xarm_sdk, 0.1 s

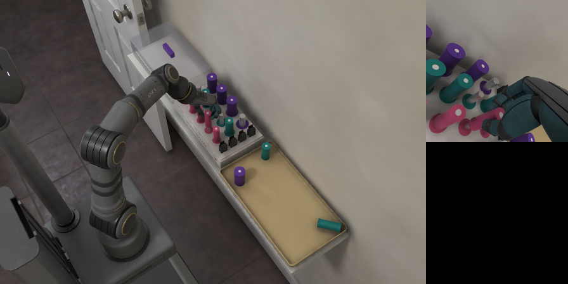R 459 144 126, -2 -5 -100, 86 -51 1, 13, tips 13 26 104, 18 51 105, 3 53 105. Base. Camera 12 -651 1347, 28 48 -83, 83 -56 -4
arm.set_servo_cartesian([458.5, 143.5, 125.9, 179.3, 2.9, 59.1])
arm.set_gripper_position(139)
arm.move_thumb(13.0, 26.2, 104.2)
arm.move_index(17.9, 51.0, 104.7)
arm.move_middle(3.1, 53.1, 105.3)
base.move(0.0, 0.0, 0.0)

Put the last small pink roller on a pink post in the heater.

arm.set_servo_cartesian([458.0, 143.4, 117.6, 179.3, 2.8, 59.1])
arm.set_gripper_position(0)
arm.move_thumb(13.0, 35.5, 101.4)
arm.move_index(17.4, 46.5, 103.2)
arm.move_middle(3.4, 48.2, 103.4)
base.move(0.1, 0.1, 0.0)
